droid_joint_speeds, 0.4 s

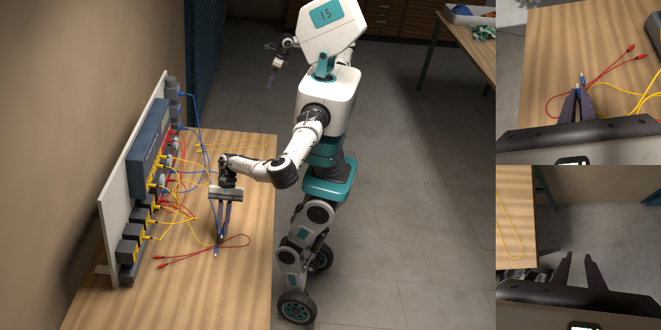R joints 132 90 -126 114 -92 81 -161, 415 -439 191, 25 2 -97, 10 -100 0, 32. L joints 73 91 -100 123 55 -93 145, 261 546 64, -14 52 -84, 96 29 2, 12. Torso joints 387. Base. Camera -196 1679 1274, 25 -76 -59, -93 -35 6

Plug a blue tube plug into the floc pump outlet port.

[-0.01, 0.01, -0.01, 0.01, -0.01, -0.01, 0.00, 0.75, 0.41, -0.60, -0.17, 0.22, 0.08, -0.39, 0.07, 1.00, 0.005, 0.000, 0.000, 0.000]
